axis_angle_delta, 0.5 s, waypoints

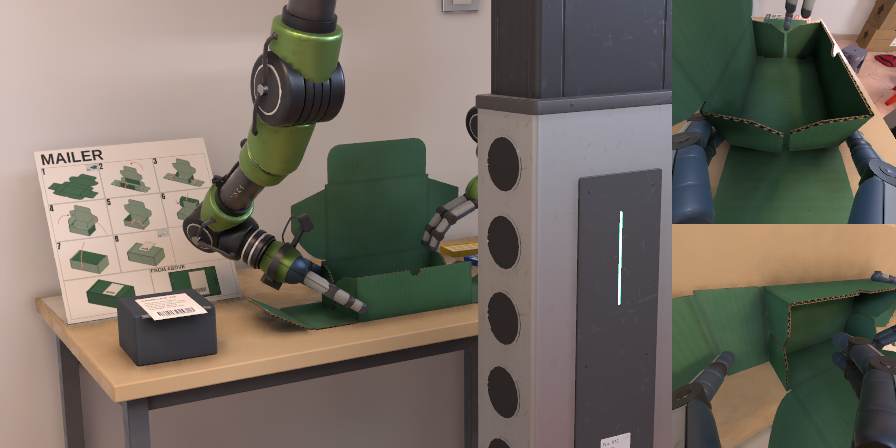R 364 -123 78, 21 45 -87, -10 89 44, 108, tips 0 -64 145, 12 61 147, -12 60 147. L 380 94 33, -2 -84 -54, -100 6 -5, 126, tips 0 76 143, 12 -76 145, -12 -70 144. Base. Camera -1144 843 492, 88 -43 -20, -44 -90 -3

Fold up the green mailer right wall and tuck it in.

right position: 0.4 -4.6 2.7; rotation: 0.08 1.00 0.05 8.4; gripper: 10.6; thumb: 0.0 0.2 0.0; index: 0.0 0.0 0.0; middle: 0.0 0.0 0.0
left position: -0.1 0.0 -0.3; rotation: 0.38 -0.17 0.91 0.4; gripper: 11.7; thumb: 0.0 -1.2 0.4; index: 0.0 0.2 0.1; middle: 0.0 1.5 0.3
base: 0.0 0.0 0.0
